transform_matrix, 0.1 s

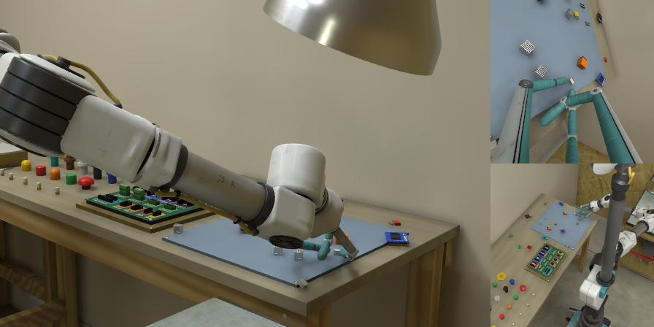R 477 -625 24, 75 25 -62, 57 -72 39, 39, tips 0 -17 199, -38 -22 123, -15 8 199. Base. Camera -448 -1244 418, 72 66 -22, 67 -74 2
matrix: 0.344 0.569 0.747 0.477 0.645 -0.722 0.252 -0.625 0.683 0.395 -0.615 0.024; gripper: 0.039; thumb: 0.000 -0.017 0.199; index: -0.038 -0.022 0.123; middle: -0.015 0.008 0.199
base: 0.000 0.000 0.000

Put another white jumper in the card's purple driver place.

matrix: 0.348 0.564 0.749 0.492 0.642 -0.725 0.248 -0.619 0.683 0.395 -0.615 0.019; middle: -0.014 0.008 0.199
